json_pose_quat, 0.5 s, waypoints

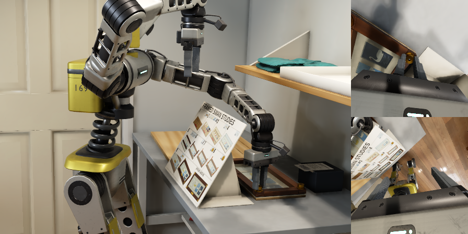R 303 -157 435, 0 0 -100, 0 -100 0, 110. L 508 16 49, 0 0 -100, -67 -74 0, 21. Base. Camera 577 -1622 600, -21 96 -20, 98 22 3
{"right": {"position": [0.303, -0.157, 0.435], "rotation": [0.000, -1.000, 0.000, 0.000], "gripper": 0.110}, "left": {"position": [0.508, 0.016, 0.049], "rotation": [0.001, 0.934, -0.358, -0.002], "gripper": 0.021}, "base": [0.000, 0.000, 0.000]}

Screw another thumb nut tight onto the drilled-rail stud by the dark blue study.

{"left": {"rotation": [-0.002, 0.613, -0.790, 0.000], "gripper": 0.012}}
